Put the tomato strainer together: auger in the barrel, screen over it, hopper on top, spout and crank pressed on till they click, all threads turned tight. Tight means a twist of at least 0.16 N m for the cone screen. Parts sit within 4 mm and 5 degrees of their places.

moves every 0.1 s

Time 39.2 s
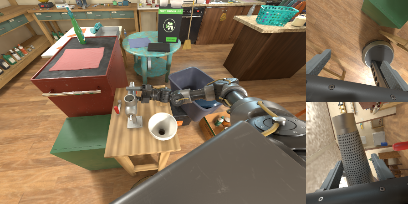C550 R463610360402483490483599499061e586592346 L359567249500600500588500548110e374486188 E472550

hold
hold
R500500500500500501460
R500500500500500500460
R500500500500500500460
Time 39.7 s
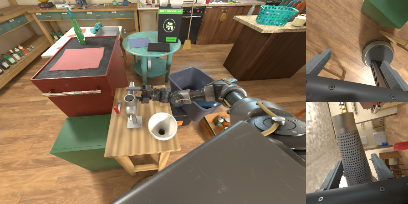C549 R463610359402483490483598499055e586593346 L359567249500600500588500548110e374486188 E472550

hold
R500500499500500500460
R500499499500500500490
R500501499500500494490
R499504499501500483490
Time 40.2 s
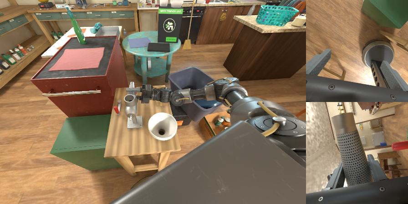C550 R463611359401487490487599499046e586592346 L359567249500600500588500548110e374486188 E472550

R499508499502500469500
R500511499503500458500
R502513498503500452500
R504513498504499450500e467428524
R506512498504499449500
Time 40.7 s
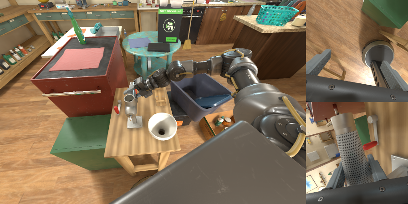C550 R464616359419558492558582505045e583563355 L358567249500600500588500548110e374486188 E472550

R508511499505499449500
R510509500505500449500
R511507500505500448500
R512505500505500448500e385451482
R513503501506500448500e377464466
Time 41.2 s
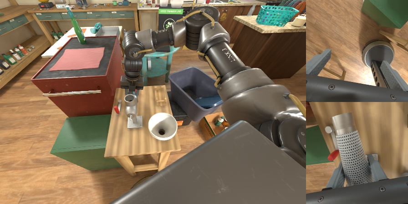C549 R470620360493600498599508509045e539533357 L359567249500600500588500548110e374486188 E472550

R511500500505500460500 L501500501
R505499500503500478500 L501500500
R501500499
hold
hold
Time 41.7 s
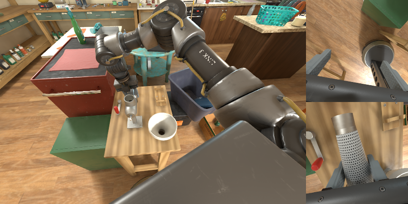C550 R472619360521598502597479509045e513528348 L359567249500600500588500548110e374486188 E472550

R500500499499500500516
hold
hold
L501499500
R499501499500500502500
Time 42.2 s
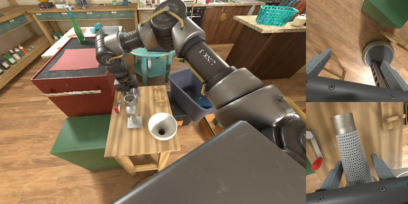C549 R472619360521598502597479509061e513528348 L359567249500600500588500548110e374486188 E472550

R497502499499500512500e528497512
R494502499498500524500
R492500499496500538500
R490498499495500547500
R489496498494501552500
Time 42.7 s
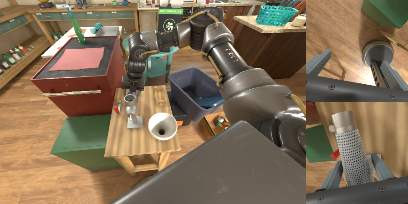C549 R468620359469595497595531509061e543533358 L359567249500600500588500548110e374486188 E472550

R488493498494501552500e608559506
R488490498495501553500e595567493 Le500499500
R489488499495500553500e579571483
R493487500495501553500e558574478
R496486502495501554500
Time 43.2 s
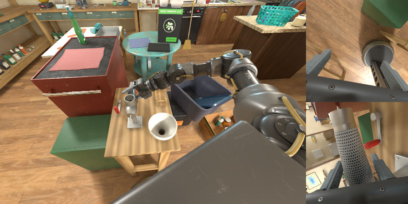C549 R463615358408538490538593503061e584564355 L359567249500600500588500548110e374486188 E472550

R499485502495501554500
R502487502496501550500
R503492501498501534500
R502497500500501516500
R501498500500501505500
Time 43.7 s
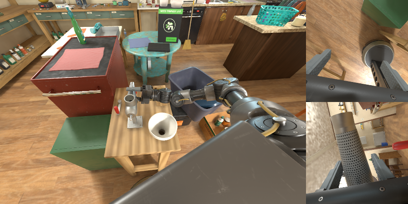C550 R463611359402483490483598498061e586592346 L359567249500600500588500548110e374486188 E472550

hold
R500500500
R500500500500500500460
R500500500500500500460
R500500500500500500460
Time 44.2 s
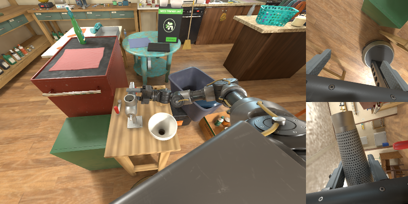C549 R463611359402482491482598498046e586592346 L359567249500600500588500548110e374486188 E472550

R500500500500500500460
R500500500500500500490
R500500500500500500490
R499501500500500494490
R499504500501500483500
R498508499502500469500
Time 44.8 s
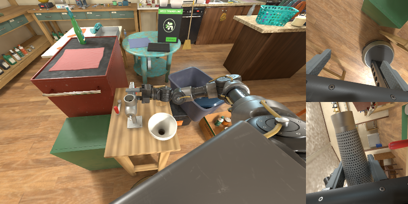C549 R463612359400496491496600499046e587588347 L359567249500600500588500548110e373486188 E472550

R500511499503499458500e502435521
R502512499504499452500e487428523
R504512499504499450500e469426523
R506512499505499449500
R508511499505499448500
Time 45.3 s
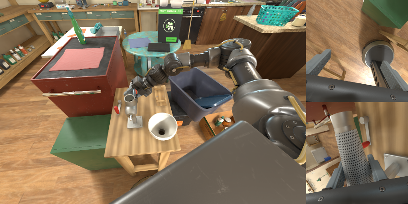C550 R465617359423564492563577505046e578555358 L359567249500600500588500548110e374486188 E472550

R510509500505499448500
R511507500505500448500
R512505501506500448500e385450481
R514503501506500448500e378464466
R511500501505500459500
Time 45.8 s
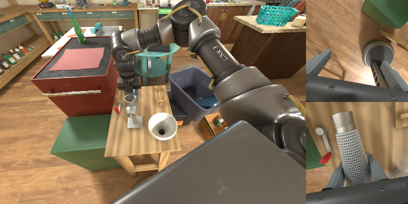C549 R471619360501600500600499510046e527528354 L359567249500600500588500548110e374486188 E472550

R505499500502500478500
hold
hold
hold
R500500499500500500516
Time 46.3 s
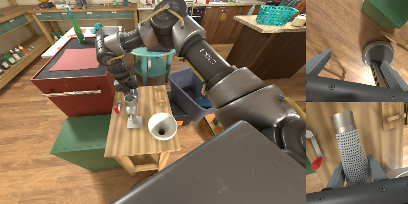C550 R472619360520598502598480509046e513527347 L359567249500600500588500548110e374486188 E472550

hold
hold
hold
R499501499499500502500
R497501499498500512500e528497512
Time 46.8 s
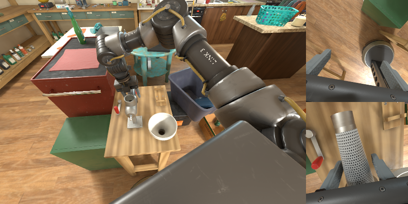C549 R472620359518598501598481509062e514527348 L359567249500600500588500548110e374486188 E472550

R494501500497500524500
R492500500496500538500
R490499499495500546500
R489496499495501551500e612545519
R487493498495501553500
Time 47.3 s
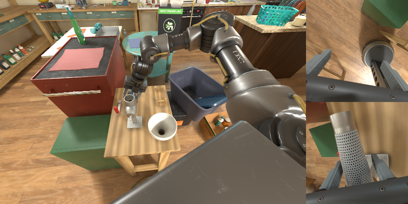C550 R467619359453588495588547508062e553536359 L359566249500600500588500548110e373486188 E472550

R488490498494501553500
R490488499494501553500
R493487501495501553500
R496486502496501553500e535574477
R499486503495501554500
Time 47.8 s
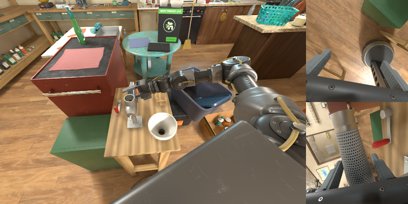C550 R462613358403521490521598501062e586570353 L359567249500600500588500548110e374486188 E472550

R501487502496501551500
R503493501498501534500
hold
R501498500500501505500
hold
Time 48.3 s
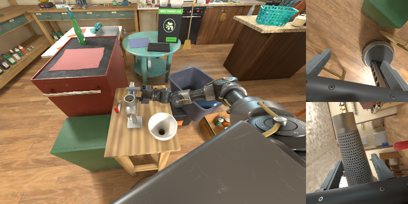C549 R463611359402482491482598498062e585591347 L359567249500600500588500548110e374486188 E472550

hold
R500500501
hold
R500500500500500500460
R500500500500500500460
R500500500500500500460
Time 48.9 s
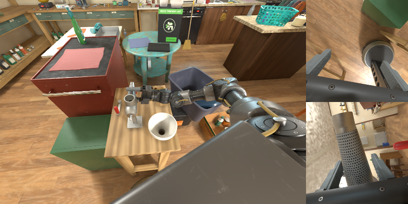C549 R463611359402482491482598498062e585592346 L359567249500600500588500548110e374486188 E472550

hold
R500500500500500500460
R500500500500500500490
R500500500500500498490
R500503500501500488490
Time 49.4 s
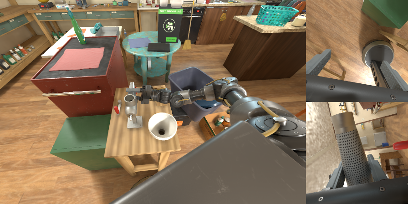C549 R463611359402484491484599498046e585592347 L359567249500600500588500548110e374486188 E472550

R499506500502500476500
R500509499503499463500
R501512499504499454500e495429522
R503513499504499449500e479424523
R506512499505499448500e456425523
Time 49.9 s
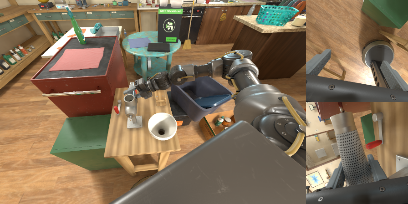C550 R464616359414550491550586504046e585565355 L359567249500600500588500548110e374486188 E472550

R508511499505499448500e437426519
R509509500505499449500e416428511
R511508500506500449500e401434500
R512506501506500449500e390446487
R514504501506500447500e380460473
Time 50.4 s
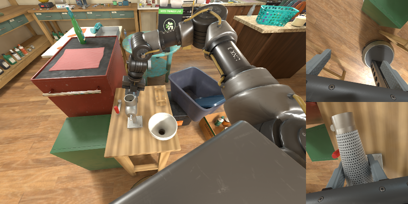C549 R469620359483598498598517509045e545532358 L359567249500600500588500548110e374486188 E472550

R513501501505500451500e383478462
R508499500504500468500e422490468
Re464497483
hold
hold
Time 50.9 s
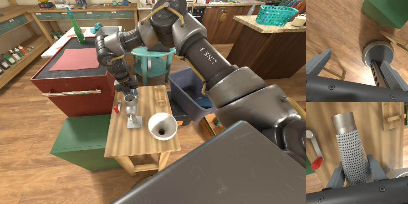C550 R472619359520598502598480510045e513526347 L359567249500600500588500548110e374486188 E472550

hold
R500499499500500500516
hold
hold
hold
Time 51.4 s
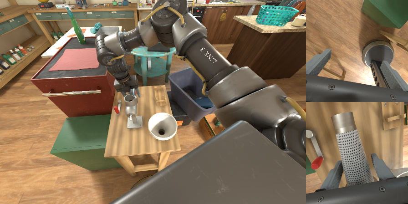C549 R472619359520598502598480510061e513526347 L359567249500600500588500548110e374486188 E472550

hold
hold
R499501500499500506500
R496502500498500517500
R494501500497500531500
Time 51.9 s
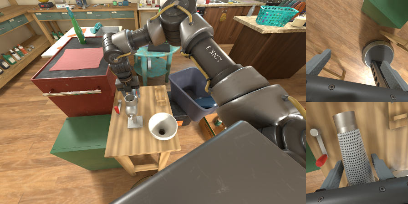C549 R471620360507600501599493510061e520526350 L359567249500600500588500548110e375486188 E472550

R491500499495500542500
R489497498494500550500
R488494498494500552500
R488491498495501552500e602563501
R489490499495501553500e587571489
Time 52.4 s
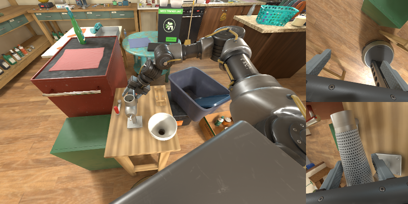C550 R465618358432573493573568507061e568546360 L359567249500600500588500548110e374487188 E472550

R491488499495501553500e569575481
R495488501495501553500e549577477
R497486502495501553500e526576476
R500486502495501553500e504579476
R502490501497501543500
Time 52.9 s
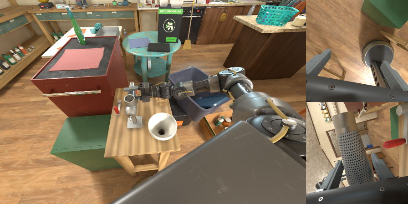C549 R462611359401496490496600499061e587581350 L359567249500600500588500548110e373486188 E472550

R503495500499500525500
hold
R500499499
hold
hold
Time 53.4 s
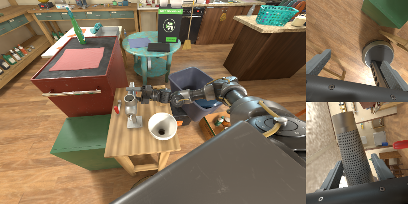C549 R463610359402483490483598499061e585591347 L359567249500600500588500548110e374486188 E472550

hold
R500500500500500500460
R500500500500500500460
R500500500500500500460
R500500500500500500460
R500500500500500500490
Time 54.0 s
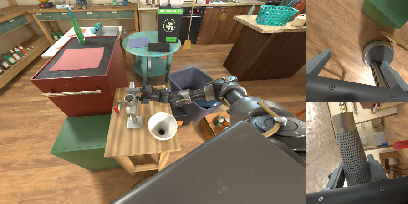C549 R463611359402483490483598499046e585591347 L359567249500600500588500548110e374486188 E472550

R500500500500500500490
R500501500500500494490
R499504500501501484500
R499507499502500472500
R499510499503500462500
